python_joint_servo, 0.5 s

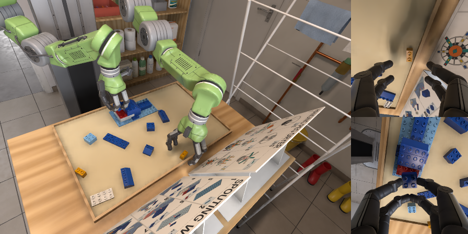R joints -30 -22 70 71 104 165 118, 408 -14 935, 1 0 -100, 96 28 0, 25, tips 18 -20 146, 18 21 146, -18 5 141, -18 -5 141. L joints -5 52 13 28 157 108 -15, 701 98 905, 6 -20 -98, 97 26 0, 71, tips 18 44 146, 18 -43 147, -18 -43 146, -18 43 146. Torso joints 728. Base. Camera 920 -207 1448, -48 51 -71, 61 78 15
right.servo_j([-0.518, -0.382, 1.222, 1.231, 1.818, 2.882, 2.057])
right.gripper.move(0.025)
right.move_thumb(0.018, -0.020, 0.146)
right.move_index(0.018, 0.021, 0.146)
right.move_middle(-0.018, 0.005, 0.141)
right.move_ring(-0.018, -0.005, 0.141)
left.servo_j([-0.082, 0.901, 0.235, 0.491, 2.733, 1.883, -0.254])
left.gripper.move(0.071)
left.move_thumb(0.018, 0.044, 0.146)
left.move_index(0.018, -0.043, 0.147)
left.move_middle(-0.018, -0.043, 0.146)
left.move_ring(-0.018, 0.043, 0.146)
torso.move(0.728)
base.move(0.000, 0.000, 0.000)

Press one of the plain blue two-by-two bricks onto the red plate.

right.servo_j([-0.542, -0.408, 1.233, 1.237, 1.824, 2.881, 2.364])
right.gripper.move(0.010)
right.move_thumb(0.018, 0.012, 0.130)
right.move_index(0.018, -0.023, 0.120)
right.move_middle(-0.018, -0.020, 0.125)
right.move_ring(-0.018, 0.020, 0.125)
left.gripper.move(0.070)
left.move_thumb(0.018, 0.043, 0.146)
left.move_middle(-0.018, -0.042, 0.146)
